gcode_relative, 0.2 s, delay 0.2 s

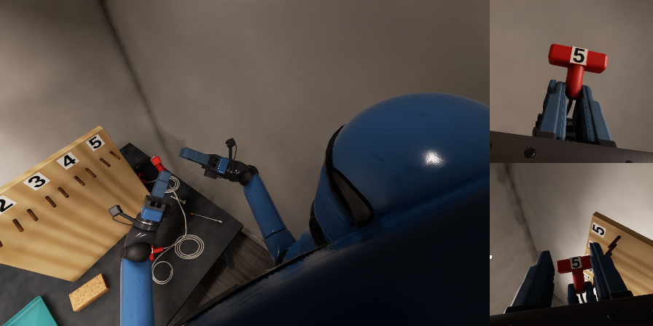R 521 -167 400, 54 65 54, 71 0 -70, 42. L 504 -84 382, 46 -76 46, -71 0 71, 16. Base. Camera 87 -44 919, 46 -37 -81, -63 -78 0

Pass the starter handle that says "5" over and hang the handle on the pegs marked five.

T2 G91 G1 X7.0 Y6.8 Z7.0 A5.7 B-1.8 C7.6 S0.0
